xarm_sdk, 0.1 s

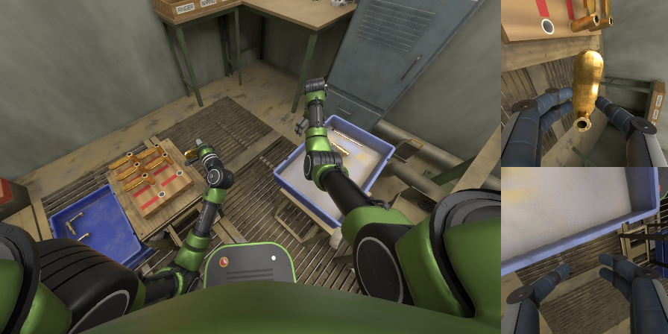R 700 -323 637, -22 21 -95, -44 85 29, 40, tips 0 -29 145, 12 28 147, -12 28 147. L 567 187 691, 65 42 -63, 61 20 77, 29, tips 0 23 146, 12 -23 146, -12 -22 146. Base. Head -4 58. Camera 103 -5 1283, 53 -4 -85, -7 -100 0
right.set_servo_cartesian([699.6, -323.1, 637.1, 162.8, -5.4, -151.0])
right.set_gripper_position(269)
right.move_thumb(0.0, -29.0, 145.4)
right.move_index(11.5, 28.0, 146.8)
right.move_middle(-11.5, 28.1, 146.8)
left.set_servo_cartesian([566.5, 186.8, 691.0, 129.4, -7.5, 116.8])
left.set_gripper_position(193)
left.move_thumb(0.0, 23.0, 145.6)
left.move_index(11.5, -23.2, 145.7)
left.move_middle(-11.5, -22.3, 146.2)
base.move(0.0, 0.0, 0.0)
head.move(-4.0, 58.0)

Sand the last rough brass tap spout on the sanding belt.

right.set_servo_cartesian([692.8, -395.6, 624.8, 166.4, -3.7, -148.3])
right.move_thumb(0.0, -28.8, 145.9)
right.move_index(11.5, 28.1, 146.7)
right.move_middle(-11.5, 28.2, 146.7)
left.set_servo_cartesian([544.6, 223.8, 701.2, 138.3, -4.9, 120.8])
left.set_gripper_position(91)
left.move_thumb(0.0, 3.4, 138.8)
left.move_index(11.5, -6.6, 140.0)
left.move_middle(-11.5, -4.5, 140.3)
head.move(-4.1, 58.0)
